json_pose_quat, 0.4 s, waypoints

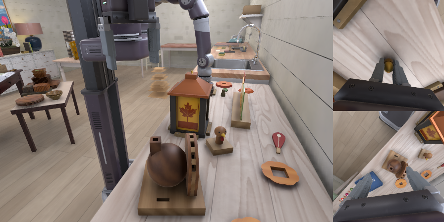R 170 -501 336, -1 0 -100, 74 67 -1, 94. L 383 -9 20, -1 1 -100, -44 90 1, 26. Base. Camera 275 -907 406, -8 90 -43, 100 8 -3
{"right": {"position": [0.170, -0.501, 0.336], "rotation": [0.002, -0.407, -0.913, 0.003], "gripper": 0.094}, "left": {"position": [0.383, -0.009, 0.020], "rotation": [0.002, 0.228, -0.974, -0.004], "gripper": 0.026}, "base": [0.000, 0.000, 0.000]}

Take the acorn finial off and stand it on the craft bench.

{"left": {"position": [0.383, -0.009, 0.015], "gripper": 0.000}}
